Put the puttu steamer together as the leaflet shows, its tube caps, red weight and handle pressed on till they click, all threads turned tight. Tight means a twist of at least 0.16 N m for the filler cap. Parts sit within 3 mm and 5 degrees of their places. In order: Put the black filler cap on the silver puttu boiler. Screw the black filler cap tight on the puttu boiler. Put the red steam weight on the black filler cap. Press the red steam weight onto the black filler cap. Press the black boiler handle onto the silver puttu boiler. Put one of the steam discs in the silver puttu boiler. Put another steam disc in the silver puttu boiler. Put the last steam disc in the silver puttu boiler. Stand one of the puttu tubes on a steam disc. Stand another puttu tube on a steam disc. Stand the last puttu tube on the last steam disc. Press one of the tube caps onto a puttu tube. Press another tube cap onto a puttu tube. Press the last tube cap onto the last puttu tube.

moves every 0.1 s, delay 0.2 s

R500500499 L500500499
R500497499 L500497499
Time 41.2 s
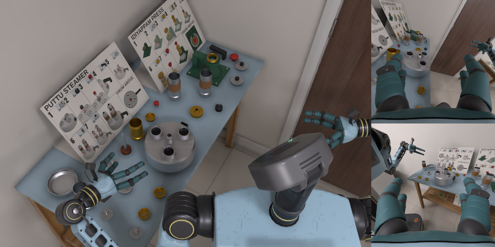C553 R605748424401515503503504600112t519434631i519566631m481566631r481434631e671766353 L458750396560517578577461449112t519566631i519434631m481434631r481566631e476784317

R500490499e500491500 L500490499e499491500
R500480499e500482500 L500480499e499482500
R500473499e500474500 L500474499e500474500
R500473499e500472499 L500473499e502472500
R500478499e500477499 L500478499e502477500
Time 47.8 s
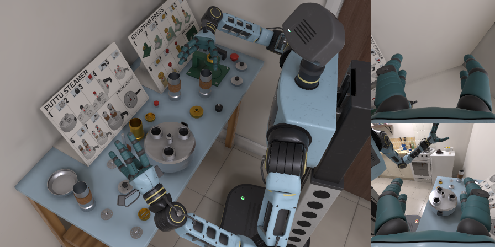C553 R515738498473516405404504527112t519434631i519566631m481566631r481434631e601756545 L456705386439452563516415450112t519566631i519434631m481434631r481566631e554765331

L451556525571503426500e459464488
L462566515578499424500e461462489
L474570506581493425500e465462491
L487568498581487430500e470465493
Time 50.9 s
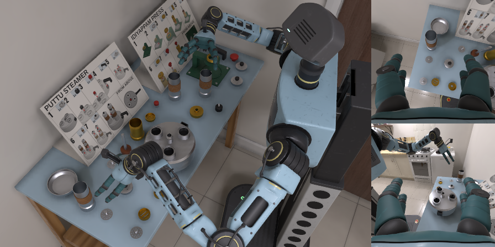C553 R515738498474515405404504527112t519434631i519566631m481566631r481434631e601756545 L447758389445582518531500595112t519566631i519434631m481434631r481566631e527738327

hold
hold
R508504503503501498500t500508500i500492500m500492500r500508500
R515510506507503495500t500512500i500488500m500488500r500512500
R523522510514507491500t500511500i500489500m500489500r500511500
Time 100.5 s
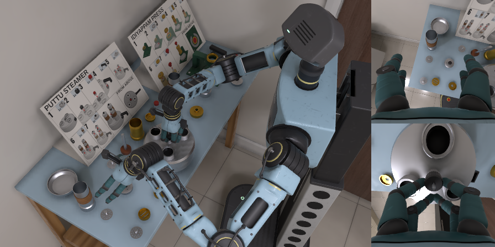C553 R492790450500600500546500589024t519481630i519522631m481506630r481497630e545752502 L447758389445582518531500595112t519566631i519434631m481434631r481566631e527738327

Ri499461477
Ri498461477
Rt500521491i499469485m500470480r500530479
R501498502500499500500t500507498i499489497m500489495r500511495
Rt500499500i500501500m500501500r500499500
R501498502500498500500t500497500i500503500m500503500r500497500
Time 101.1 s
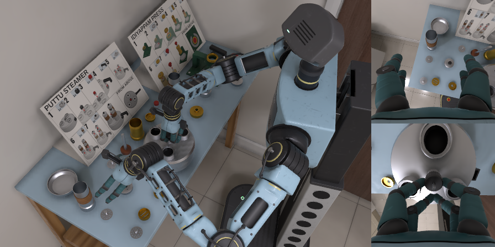C553 R492790450500600500548500588025t519480630i519522631m481507630r481496631e545752502 L447758389445582518531500595112t519566631i519434631m481434631r481566631e527738327

R501499502500496501500t500496500i500505500m500505500r500495500
R502499503500489501500t500488500i500512500m500519500r500478500
R502499504500480500500t500487500i500509500
R503500506500466500500t500494500i500503500m500515500
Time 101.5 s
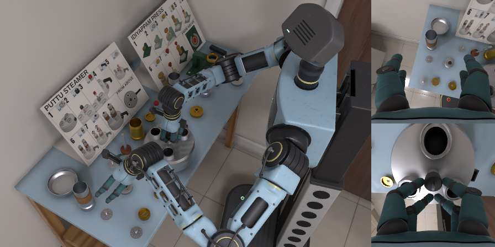C553 R492789450500600500544500590037t519474631i519527631m481513631r481489631e545752503 L447758389445582518531500595112t519566631i519434631m481434631r481566631e527738327

R503500508500452500500t500503500i500497500r500491499
R502499510500440500500e497487517
R500499512500431500500e496484518
R498499512500426500500m500501500e495482516
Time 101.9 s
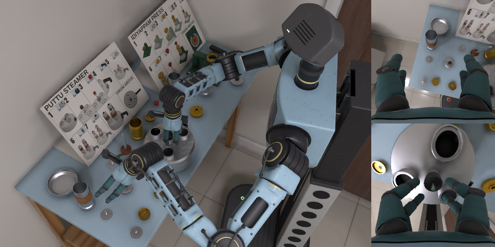C553 R492789452500600500501500600044t519470631i519530631m481528631r481472631e544750506 L447758389445582518531500595112t519566631i519434631m481434631r481566631e527738327

R495499512500423499500e495483513
R493499510500422499500e495483510
R491499509500422500500e494483507
R490499506499422500500e494484504
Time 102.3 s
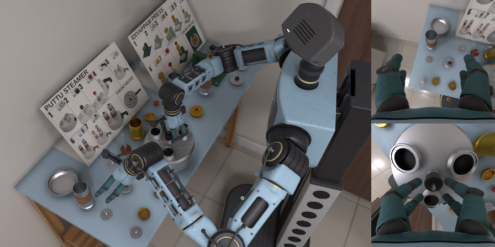C553 R491789456500600501429499570041t519471631i519529631m481528631r481471631e543745511 L447758389445582518531500595112t519566631i519434631m481434631r481566631e527738327

R490499504500422500500e493484501
R489499502500422500500e492484497
R489499499500422500500
R489499496500422500500
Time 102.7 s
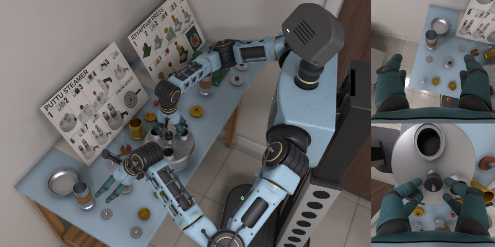C553 R487789457500600500400500494041t519472631i519529631m481528631r481471631e541740512 L447758389445582518531500595112t519566631i519434631m481434631r481566631e527738327

R491499494500422500500
R492499492500422500500
R495499491500422500500
R497499489500422500500
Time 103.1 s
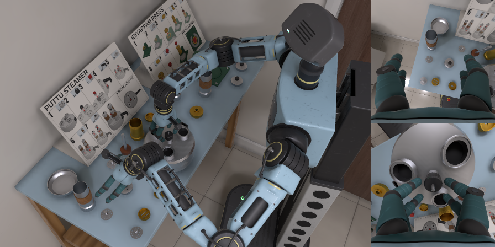C553 R484789456500600500437500422041t519472631i519529631m481528631r481471631e539736509 L447758389445582518531500595112t519566631i519434631m481434631r481566631e527738327

R499499488500422500500e495490490
R502500488500422500500e496491492
R504499488500422501500e496490494
R507499490500422500500
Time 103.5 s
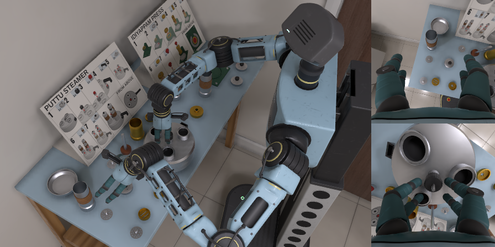C553 R483789452500600500516500401041t519472631i519529631m481528631r481471631e537733506 L447758389445582518531500595112t519566631i519434631m481434631r481566631e527738327

R509499491500422500500
R511499493500422500500
R513500495500422500500
R514500498500422500500
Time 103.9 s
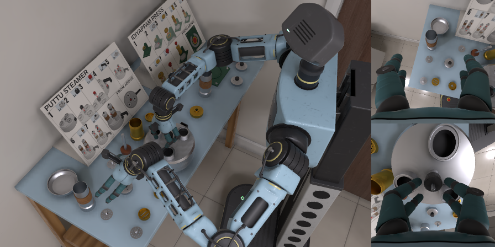C553 R485789449500600500584500446041t519472631i519529631m481528631r481471631e536731505 L447758389445582518531500595112t519566631i519434631m481434631r481566631e527738327

R514499500500423500500t500504500i500495500m500495500r500504500e500494507
R513499502500427500500e500493508
R511499504500434500500t500504500i500495500m500495500r500504500e500492508
R509499504500445500500t500504500i500495500m500495500r500504500
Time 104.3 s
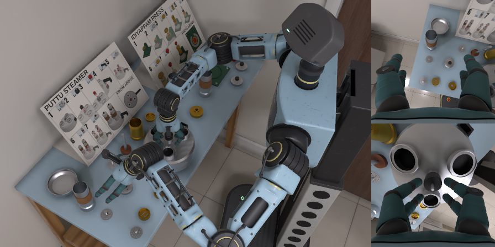C553 R488789448500600500597500525036t519474631i519526631m481526631r481473631e537730508 L447758389445582518531500595112t519566631i519434631m481434631r481566631e527738327

R507500505500458500500t500504500i500495500m500495500r500504500
R504499504500473500500t500504500i500495500m500495500r500504500
Rt500499500i500501500m500495500r500504500
Rm500495500r500504500
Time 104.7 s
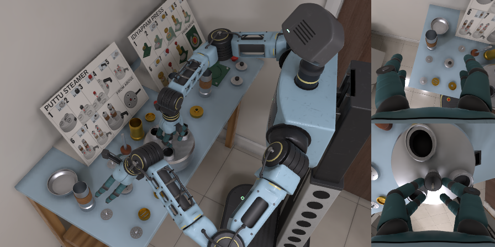C553 R491789449499600500572500570028t519478631i519522631m481520631r481478631e537728510 L447758389445582518531500595112t519566631i519434631m481434631r481566631e527738327

Ri500501499m500495500r500504500
Rm500495500r500504500
Rm500495500r500504500
Rm500495500r500504500
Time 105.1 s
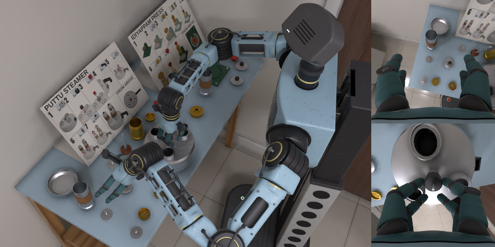C553 R491789449500600500568500573031t519476631i519524631m481515631r481482631e537728510 L447758389445582518531500595112t519566631i519434631m481434631r481566631e527738327

Rm500495500r500499500
Rm500495500
Rm500495500
Ri500501500m500495500
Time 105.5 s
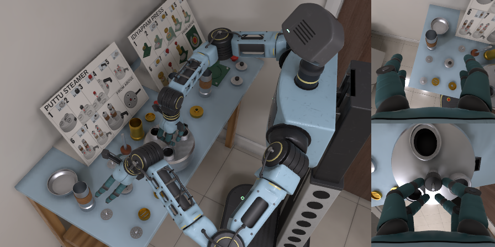C553 R491789449500600500568500573031t519476631i519524631m481509631r481484631e537728510 L447758389445582518531500595112t519566631i519434631m481434631r481566631e527738327

Rt500505499i500491498m500492496r500509497
Rt500517494i500475490m500478486r500525488
Rt500504501i500499501m500500501r500503501
R501500500500501500500t500497501i500503501r500500503
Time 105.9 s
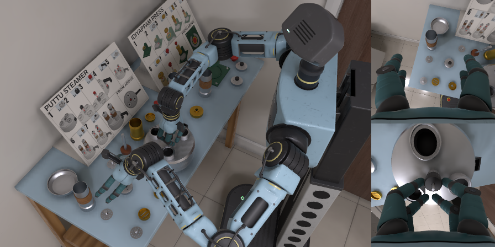C553 R491789449500600500568500573026t519479630i519521630m481501628r481489629e537728510 L447758389445582518531500595112t519566631i519434631m481434631r481566631e527738327

R501499499500508500500r500500502
R499500498500518500500r500503501
R497500497500532500500r500505500
R495500497500545500500r500505500
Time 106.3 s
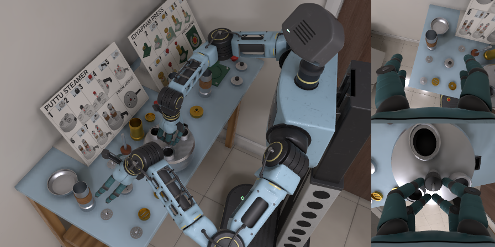C553 R490789449500600500573500568031t519476631i519524631m481505631r481489631e537729510 L447758389445582518531500595112t519566631i519434631m481434631r481566631e527738327

R492499497500559500500r500506500
R490499498500569500500t500509497i500487496m500487493r500512494
R489500500500575500500t500520493i500470488m500472482r500527483e499505490
R489500502500578501500t500528487i500459477m500461468r500537470e499503492
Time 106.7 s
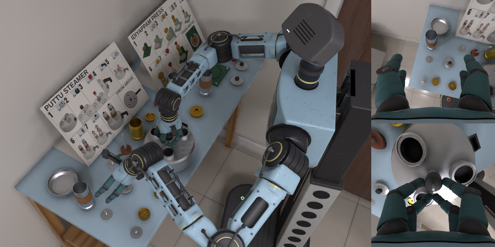C553 R488789448500600500598499519029t519478631i519523631m481505632r481493632e536730507 L447758389445582518531500595112t519566631i519434631m481434631r481566631e527738327

R490499505500580501500t500527487i500459475m500461467r500537469e500504495
R491499507500580501500m500461467e500504497
R493499510500580501500r500537470e501505500
R495499511500580500500e502505502
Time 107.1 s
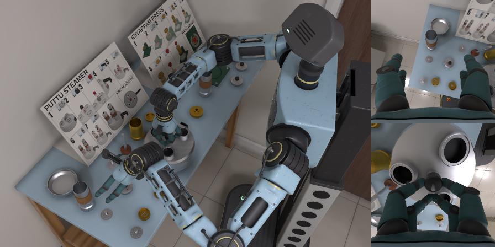C553 R484790449500600500580500439024t519480630i519521630m481503631r481494630e536732505 L447758389445582518531500595112t519566631i519434631m481434631r481566631e527738327

R497499513500580500500
R499499513500581500500
R502499514500581500500
R505499513500581500500
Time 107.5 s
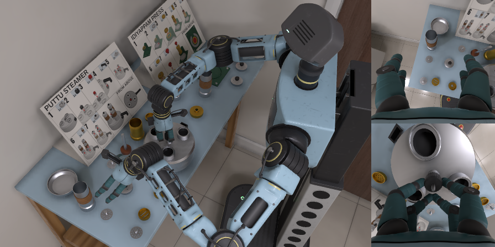C553 R483790452500600500506500400024t518480630i519521630m481503631r481494631e537734507 L447758389445582518531500595112t519566631i519434631m481434631r481566631e527738327

R508499512500580500500e506509510
R510499510500580500500e506509510
R512499508500580500500
R513499506500580500500
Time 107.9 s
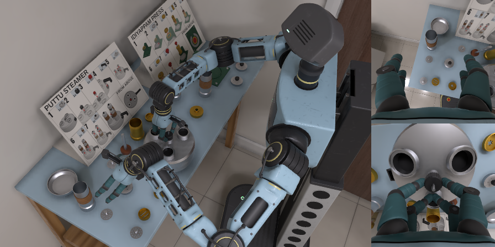C553 R484790456500600500428500430024t518480630i519521630m481503631r481494631e539737510 L447758389445582518531500595112t519566631i519434631m481434631r481566631e527738327

R514499503500581500500
R514499501500580500500
R514499498500578500500e506513499
R512499496500573500500
